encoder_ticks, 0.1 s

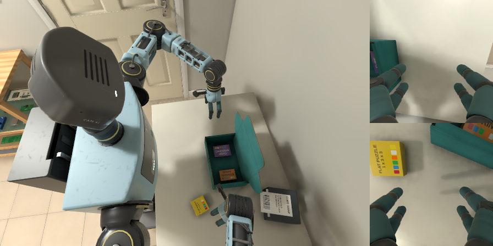R joints 87 57 -112 126 73 -71 52, 355 -189 858, 0 0 -100, 94 35 0, 93, tips 18 -55 131, 19 54 131, -19 54 131, -19 -54 131. L joints 67 76 -79 125 84 -78 -42, 380 259 914, 0 -14 -99, 0 99 -14, 83, tips 18 50 131, 19 -49 131, -19 -49 131, -19 49 131. Torso joints 715. Base. Camera 230 -209 1659, 1 48 -88, 99 -12 -6
3035,2702,774,3486,2881,1237,2636,93,18,-55,131,19,54,131,-19,54,131,-19,-54,131,2807,2916,1150,3466,3005,1164,1568,83,18,50,131,19,-49,131,-19,-49,131,-19,49,131,715,0,0,2048

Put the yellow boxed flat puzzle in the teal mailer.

3036,2705,774,3495,2877,1234,2643,93,18,-54,131,19,54,131,-19,55,131,-19,-55,131,2807,2925,1150,3476,3005,1167,1570,83,18,50,131,19,-49,131,-19,-49,131,-19,50,131,715,-9,3,2048
